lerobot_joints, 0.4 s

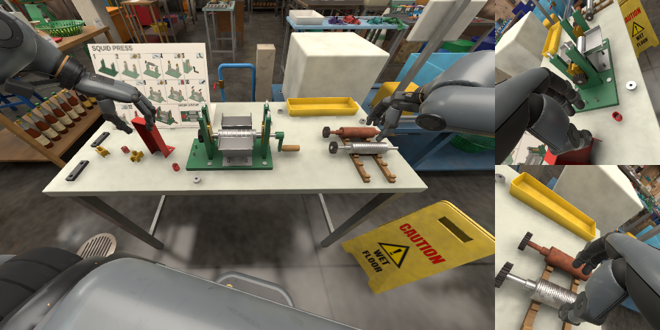R joints 120 85 -122 116 76 -43 57, 622 -265 922, 3 -1 -100, 100 6 3, 58, tips 17 9 123, 27 84 125, 6 84 125, -16 84 121. L joints -40 86 63 121 122 -79 -29, 401 391 970, 0 0 -100, -64 77 0, 32, tips 16 -22 123, 26 -71 125, 6 -71 125, -15 -71 121. Torso joints 491. Base. Head 14 50. Camera 124 19 1241, 62 16 -77, 25 -97 0
{"right_j1.pos": 119.8, "right_j2.pos": 85.4, "right_j3.pos": -122.5, "right_j4.pos": 116.2, "right_j5.pos": 76.2, "right_j6.pos": -43.3, "right_j7.pos": 57.1, "right_grip.pos": 61, "right_thumb_x.pos": 16.9, "right_thumb_y.pos": 9.1, "right_thumb_z.pos": 123.4, "right_index_x.pos": 26.9, "right_index_y.pos": 83.5, "right_index_z.pos": 124.8, "right_middle_x.pos": 5.6, "right_middle_y.pos": 84.1, "right_middle_z.pos": 124.6, "right_ring_x.pos": -15.9, "right_ring_y.pos": 84.4, "right_ring_z.pos": 121.2, "left_j1.pos": -40.4, "left_j2.pos": 85.8, "left_j3.pos": 63.2, "left_j4.pos": 120.8, "left_j5.pos": 122.1, "left_j6.pos": -78.6, "left_j7.pos": -28.9, "left_grip.pos": 34, "left_thumb_x.pos": 16.3, "left_thumb_y.pos": -22.4, "left_thumb_z.pos": 123.4, "left_index_x.pos": 25.7, "left_index_y.pos": -71.5, "left_index_z.pos": 125.1, "left_middle_x.pos": 5.6, "left_middle_y.pos": -71.1, "left_middle_z.pos": 124.6, "left_ring_x.pos": -14.8, "left_ring_y.pos": -71.3, "left_ring_z.pos": 121.4, "t1.pos": 490.9, "forward.pos": 0.0, "left.pos": 0.0, "turn_left.pos": 0.0, "pan.pos": 14.3, "tilt.pos": 50.2}

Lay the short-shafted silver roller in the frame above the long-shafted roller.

{"right_j1.pos": 119.1, "right_j2.pos": 84.3, "right_j3.pos": -122.7, "right_j4.pos": 110.3, "right_j5.pos": 89.5, "right_j6.pos": -37.7, "right_j7.pos": 36.8, "right_grip.pos": 61, "right_thumb_x.pos": 17.0, "right_thumb_y.pos": 9.0, "right_thumb_z.pos": 123.4, "right_index_x.pos": 26.7, "right_index_y.pos": 84.0, "right_index_z.pos": 124.9, "right_middle_x.pos": 5.6, "right_middle_y.pos": 83.8, "right_middle_z.pos": 124.7, "right_ring_x.pos": -15.8, "right_ring_y.pos": 85.1, "right_ring_z.pos": 121.1, "left_j1.pos": -40.5, "left_j2.pos": 85.7, "left_j3.pos": 63.2, "left_j4.pos": 120.8, "left_j5.pos": 122.1, "left_j6.pos": -78.6, "left_j7.pos": -28.9, "left_grip.pos": 34, "left_thumb_x.pos": 16.3, "left_thumb_y.pos": -22.5, "left_thumb_z.pos": 123.4, "left_index_x.pos": 26.1, "left_index_y.pos": -72.1, "left_index_z.pos": 125.1, "left_middle_x.pos": 5.6, "left_middle_y.pos": -71.2, "left_middle_z.pos": 124.6, "left_ring_x.pos": -14.8, "left_ring_y.pos": -71.4, "left_ring_z.pos": 121.4, "t1.pos": 490.9, "forward.pos": 0.0, "left.pos": 0.0, "turn_left.pos": 0.0, "pan.pos": 14.3, "tilt.pos": 50.2}
